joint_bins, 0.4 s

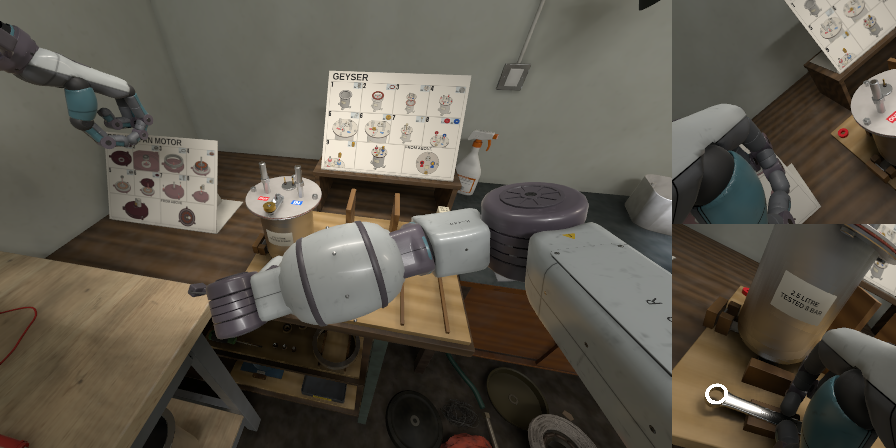R joints 111 3 -107 112 34 -100 126, 576 221 31, 18 7 -98, 97 -20 16, 0, tips 24 43 134, 27 70 136, 9 56 79. L joints 148 87 -97 109 91 -74 12, 633 514 371, 0 0 -100, -98 19 0, 0, tips 24 -49 133, 29 -65 135, 9 -54 85. Torso joints 412. Base. Head 11 40. Camera 228 16 574, 76 14 -64, 19 -98 0

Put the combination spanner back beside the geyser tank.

128 128 128 128 128 128 128 13 128 124 128 127 131 128 128 128 128 128 128 128 128 128 128 128 0 128 128 128 128 128 128 128 128 128 128 128 128 128 128 128
